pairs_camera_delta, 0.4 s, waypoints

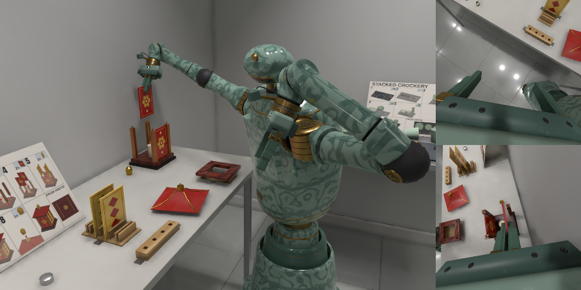R -349 -263 1685, -25 94 -22, -89 -14 43, 3. L 105 33 857, -40 89 20, 8 -19 98, 110. Base. Camera 649, -2 -94 -33

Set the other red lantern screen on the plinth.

R: position x=-26 y=+27 z=-45 rotation rx=-0.6 ry=-0.4 rz=-0.3 grip=-3 | L: position x=+0 y=+0 z=+0
